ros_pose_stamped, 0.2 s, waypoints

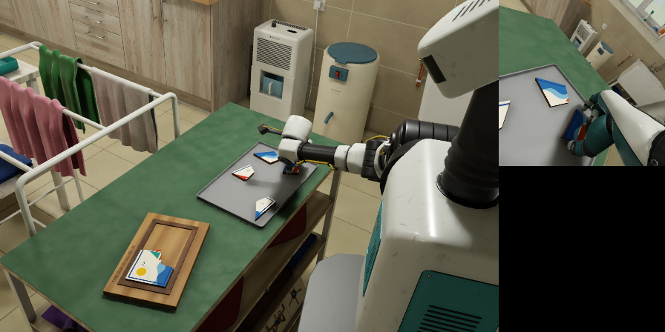R 285 -747 27, 0 0 -100, 4 -100 0, 43, tips 15 7 124, 15 87 125, 7 44 74, -10 41 66, -21 39 60. Base. Camera 135 444 909, 19 -78 -60, -96 -27 4
pose: {position: {x: 0.2849, y: -0.7469, z: 0.0271}, orientation: {x: 1.000, y: 0.018, z: 0.000, w: 0.001}}
gripper: {position: 0.0431}
thumb: {thumb_x: 0.0147, thumb_y: 0.0070, thumb_z: 0.1245}
index: {index_x: 0.0147, index_y: 0.0866, index_z: 0.1252}
middle: {middle_x: 0.0066, middle_y: 0.0437, middle_z: 0.0740}
ring: {ring_x: -0.0100, ring_y: 0.0405, ring_z: 0.0657}
little: {little_x: -0.0213, little_y: 0.0389, little_z: 0.0596}
base: {forward: 0.0000, left: 0.0000, turn_left: 0.000}

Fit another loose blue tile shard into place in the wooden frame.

pose: {position: {x: 0.2839, y: -0.7467, z: 0.0209}, orientation: {x: 1.000, y: 0.018, z: 0.000, w: 0.000}}
gripper: {position: 0.0430}
thumb: {thumb_x: 0.0148, thumb_y: 0.0067, thumb_z: 0.1245}
index: {index_x: 0.0147, index_y: 0.0860, index_z: 0.1252}
middle: {middle_x: 0.0066, middle_y: 0.0437, middle_z: 0.0741}
ring: {ring_x: -0.0098, ring_y: 0.0403, ring_z: 0.0652}
little: {little_x: -0.0210, little_y: 0.0388, little_z: 0.0597}
